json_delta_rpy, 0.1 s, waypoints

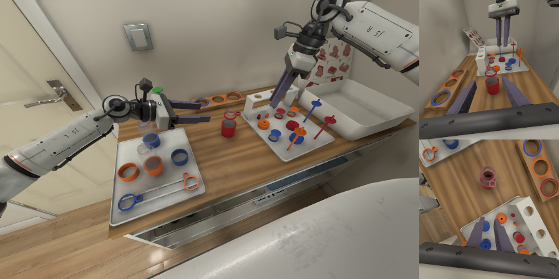R 482 -404 1050, 8 12 -99, 82 -57 0, 26. L 541 -142 1024, 10 -93 -35, -99 -10 0, 70. Base. Head -20 49. Camera 143 -27 1342, 62 -23 -75, -34 -94 0

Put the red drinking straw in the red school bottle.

{"right": {"position": {"x": -66.9, "y": -136.9, "z": 6.5}, "rotation": {"roll": -2.1, "pitch": 2.0, "yaw": -0.4}, "grip": 0.17}, "left": {"position": {"x": -11.4, "y": 2.7, "z": -6.6}, "rotation": {"roll": -2.1, "pitch": 0.0, "yaw": 2.4}}, "base": {"forward": 0.0, "left": 0.1, "turn_left": 0.0}, "head": {"pan": 0.1, "tilt": -0.2}}
